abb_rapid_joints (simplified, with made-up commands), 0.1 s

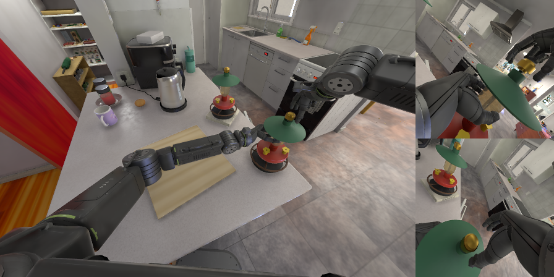R joints 124 61 -113 112 74 -73 65, 540 -281 1193, 0 0 -100, 98 -21 0, 64, tips 12 1 105, 20 78 105, 5 77 105, -8 34 55, -18 32 50. L joints 59 5 -79 76 55 -3 89, 527 -249 1091, -25 -96 -11, -97 25 -1, 47, tips 15 -10 105, 19 -70 106, 4 -70 105, -10 -69 102, -23 -66 92. Torso joints 816. Base. Camera 138 -3 1485, 67 4 -74, 6 -100 -1
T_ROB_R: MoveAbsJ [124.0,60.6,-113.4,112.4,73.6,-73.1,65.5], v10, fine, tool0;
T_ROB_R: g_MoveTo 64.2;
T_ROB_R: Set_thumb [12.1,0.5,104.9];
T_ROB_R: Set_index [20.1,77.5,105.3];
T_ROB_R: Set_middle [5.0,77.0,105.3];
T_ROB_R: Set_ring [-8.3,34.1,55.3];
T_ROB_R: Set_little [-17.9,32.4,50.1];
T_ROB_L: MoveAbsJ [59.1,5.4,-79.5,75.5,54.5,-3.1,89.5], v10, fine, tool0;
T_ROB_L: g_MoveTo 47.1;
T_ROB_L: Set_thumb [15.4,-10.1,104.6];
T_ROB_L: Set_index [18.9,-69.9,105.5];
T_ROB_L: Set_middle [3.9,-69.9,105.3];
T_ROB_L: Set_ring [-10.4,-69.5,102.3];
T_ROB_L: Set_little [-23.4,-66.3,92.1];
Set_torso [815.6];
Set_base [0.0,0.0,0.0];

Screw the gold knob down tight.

T_ROB_R: MoveAbsJ [123.6,59.1,-113.1,111.8,73.8,-73.2,66.4], v60, fine, tool0;
T_ROB_R: g_MoveTo 64.5;
T_ROB_R: Set_thumb [12.2,0.0,104.5];
T_ROB_R: Set_index [20.0,77.1,105.2];
T_ROB_R: Set_middle [5.0,76.8,105.3];
T_ROB_R: Set_little [-17.6,32.9,49.8];
T_ROB_L: MoveAbsJ [59.2,5.3,-80.0,75.0,54.8,-3.0,89.6], v30, fine, tool0;
T_ROB_L: g_MoveTo 32.5;
T_ROB_L: Set_thumb [10.7,-33.0,99.7];
T_ROB_L: Set_index [17.6,-57.7,104.5];
T_ROB_L: Set_middle [3.5,-62.9,104.4];
T_ROB_L: Set_ring [-9.9,-66.5,101.8];
T_ROB_L: Set_little [-23.4,-66.1,92.1];
